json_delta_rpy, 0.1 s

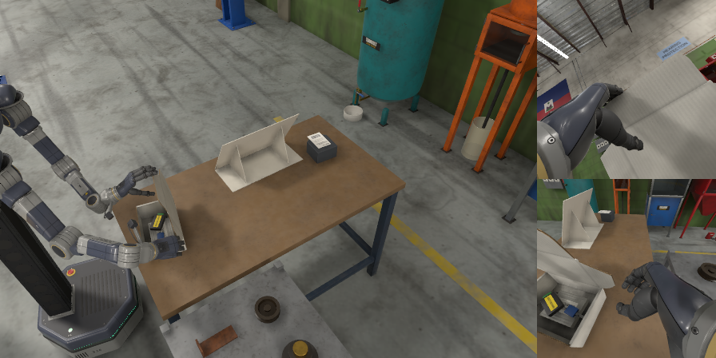R 546 -433 992, 0 58 -82, 100 0 0, 29, tips 15 25 125, 21 69 125, 4 69 125, -13 70 122, -28 72 110. L 539 -160 1058, 94 1 -33, -33 -1 -94, 95, tips 15 6 124, 21 -108 123, 4 -100 125, -12 -105 120, -28 -101 104. Base. Camera 640 -1421 2186, 21 69 -69, 94 -33 -4

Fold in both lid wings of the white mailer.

{"right": {"position": {"x": -0.4, "y": 0.1, "z": 0.2}, "grip": 0.30}, "left": {"position": {"x": -8.4, "y": -0.5, "z": -9.4}, "rotation": {"roll": -0.1, "pitch": 2.5, "yaw": -0.2}, "grip": 0.83, "index": {"index_x": 0.4, "index_y": 2.0, "index_z": 0.4}, "ring": {"ring_x": -0.3, "ring_y": 0.6, "ring_z": 1.2}}}
